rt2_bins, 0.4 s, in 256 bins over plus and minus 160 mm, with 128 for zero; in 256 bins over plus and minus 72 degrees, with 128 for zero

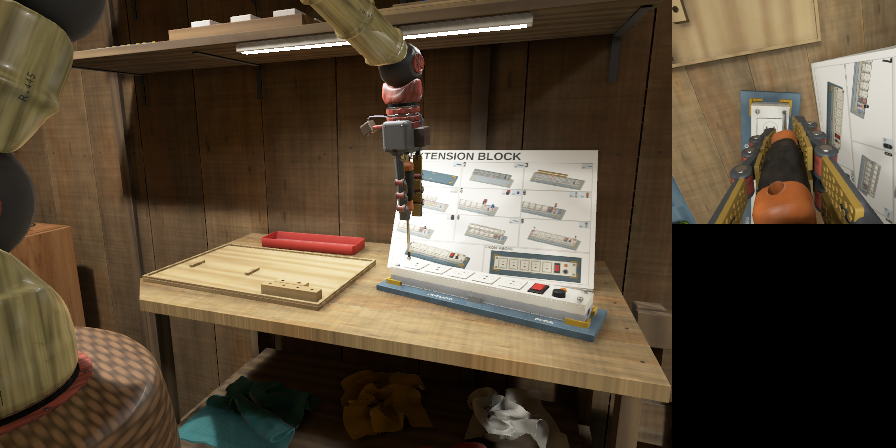R 735 -49 960, 9 -1 -100, 99 13 9, 27. Base. Camera -48 -530 1130, 74 64 -21, 65 -76 -2

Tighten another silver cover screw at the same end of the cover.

0 126 129 128 135 131 40 255 128 128 128
